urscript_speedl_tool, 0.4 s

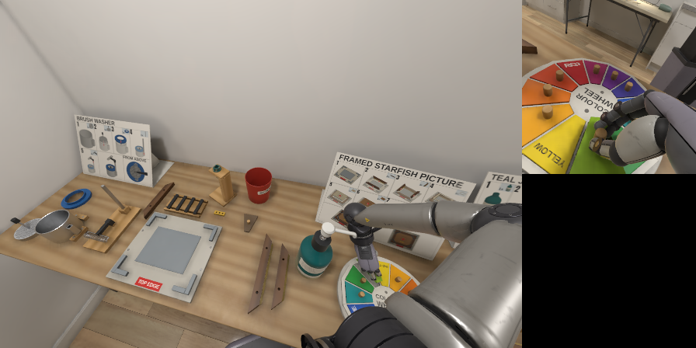R 362 630 201, 50 87 -2, -19 9 -98, 8, tips 13 29 104, 20 49 106, 6 50 105, -8 32 49. Base. Camera 697, 0 71 70, 100 0 0

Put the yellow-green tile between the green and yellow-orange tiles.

speedl(in_tool([-0.019, 0.004, 0.032, 0.01, 0.00, 0.00]), a=5)
rq_move(255)
set_thumb([0.000, 0.000, 0.000])
set_index([0.000, 0.000, 0.000])
set_middle([0.000, 0.000, 0.000])
set_ring([0.000, 0.000, 0.000])
set_base([0.000, 0.000, 0.000])
